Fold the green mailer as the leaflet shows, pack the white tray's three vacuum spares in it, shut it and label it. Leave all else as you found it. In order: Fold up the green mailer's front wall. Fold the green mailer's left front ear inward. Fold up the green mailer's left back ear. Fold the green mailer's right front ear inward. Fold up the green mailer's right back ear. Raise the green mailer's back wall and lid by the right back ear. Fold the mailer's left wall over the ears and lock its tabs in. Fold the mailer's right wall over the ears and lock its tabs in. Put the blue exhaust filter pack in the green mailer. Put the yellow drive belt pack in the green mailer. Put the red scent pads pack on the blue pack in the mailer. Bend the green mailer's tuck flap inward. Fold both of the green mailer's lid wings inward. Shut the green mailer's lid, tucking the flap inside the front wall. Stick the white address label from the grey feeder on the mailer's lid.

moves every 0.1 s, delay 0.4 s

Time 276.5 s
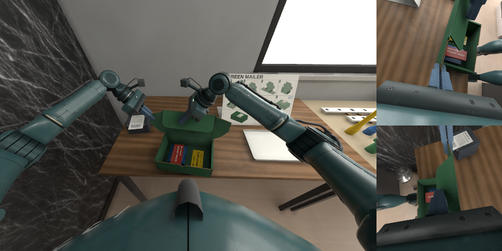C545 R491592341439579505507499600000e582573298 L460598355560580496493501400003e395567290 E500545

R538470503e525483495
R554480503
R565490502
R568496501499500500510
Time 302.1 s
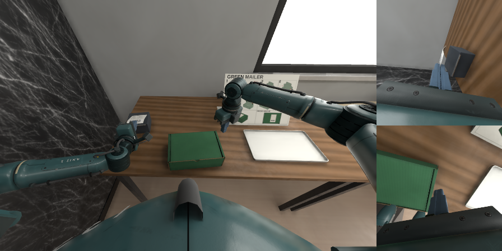C545 R541613348500600500585500552000e596554297 L440601351488521597502598479000e380571271 E500545

L561501482500501500500e556524519
L560501483500501500500e557521515
L560501483500502500500e558518510
L559501483e558519500
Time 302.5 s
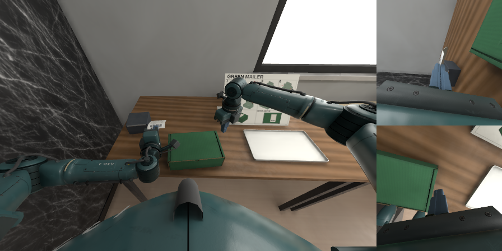C545 R541612348500600500585500552000e596554297 L466602343489521597502598479000e398583283 E500545

L554500484e554525487
L546500486500501500500e546526478
L527501491e526517483
L510500497
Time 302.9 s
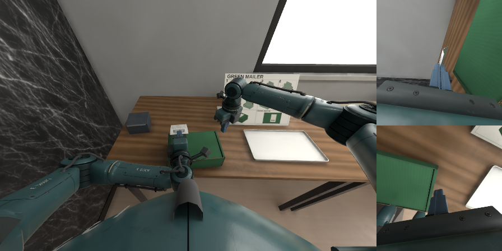C545 R541612348500600500585500552000e596554297 L492602336491521597501598479000e423592289 E500545

hold
hold
L499512497500500499500e497510487
L499523495e497516480
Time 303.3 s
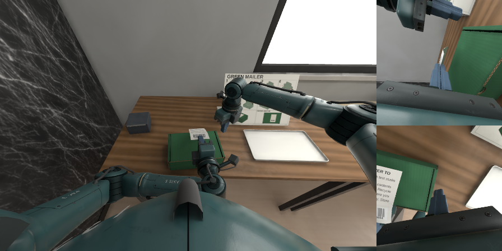C545 R541612348500600500585500552000e596554297 L511603330492521597501598479000e441601283 E500545

L499524495
L500518498
L500515499
R497500500 L500513498
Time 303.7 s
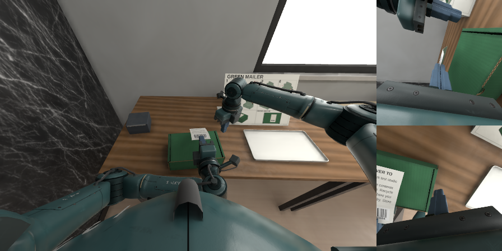C545 R541613348500600500585500552000e596554297 L511604329492521597501598479000e442603280 E500545

R479503499500499500500 L500512498
R459505499500498500500 L501512498
R449506498500497500500e464502517 L500512498
R450506498500497500500 L500510497
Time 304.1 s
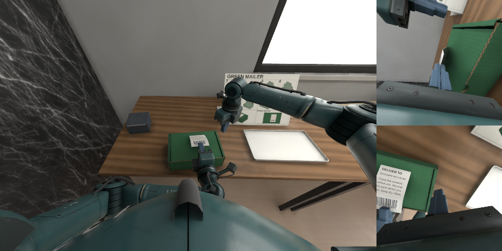C545 R541612348500600500585500552000e596554297 L511613328492521597502598479000e441606276 E500545

R455508498500498500500 L500506498
R462512498500498500500
R476514499
R490516500
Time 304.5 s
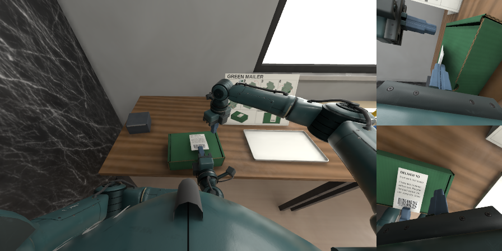C545 R527614348500600500584500555000e586556302 L511618327492521597502598479000e441608274 E500545

R498517500 L501500500
R500515500
R500510500
R500506500
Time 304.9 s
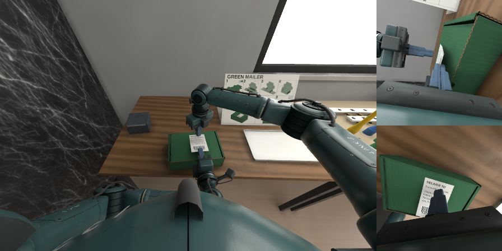C545 R511619347500600500582500557000e573558305 L511620327492521597502598479000e441608273 E500545

hold
hold
L500500500500500499512
L500499499
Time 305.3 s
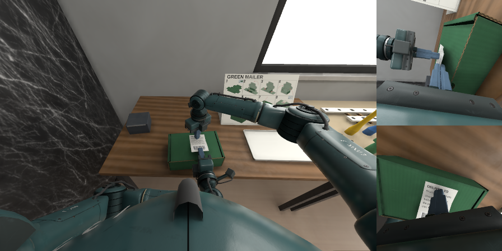C545 R510624347500600500582500557000e572561305 L511620327492521597502598479000e441608274 E500545

L500496494500501500500
L498493487500504500500
L490489482500511500500
R500504501 L476488484500515500500
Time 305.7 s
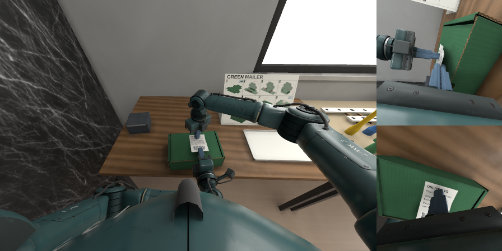C545 R510624347500600500582500557000e572561305 L511620327492521597502598479006e441608274 E500545

R501498500 L459490492500514500500e434483504
R501491497 L448492498500510500515e429476500
R502489485 L441492502501506500500e428470493
R503493474 L437492505501504500527e430464486
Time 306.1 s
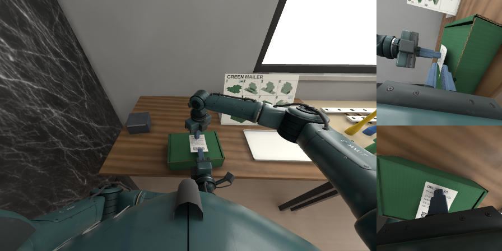C545 R510624347500600500582500557000e572561305 L509617323499521598500598479012e435608274 E500545

R503502477 L436493507500504500500e432457481
R502508486e506502498 L440494508500503500500e441455477
R501512494 L462497505
R501511498 L486499502
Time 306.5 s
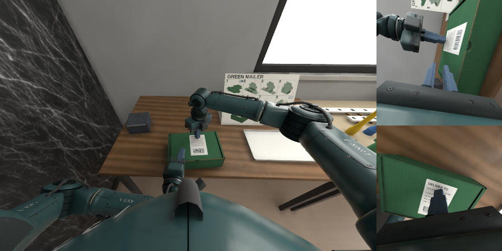C545 R511621344500600500582500557000e574560305 L489613320515521597497598479022e406599273 E500545

R500508500
R500504500 L500500501500500500500
R500497500
R501490498
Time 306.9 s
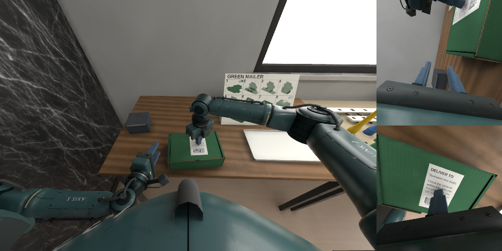C545 R512623338500600500582500557000e578561304 L466610323519521596496598480040e383582265 E500545

R502488486
R503493474
R502502476
R501509486
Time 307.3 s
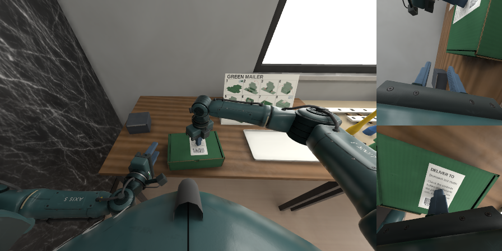C545 R511623337500600500582500557000e578561303 L465610323519521596497598480040e382581265 E500545

R500512494 L500501500
R500512498
R500508499
hold
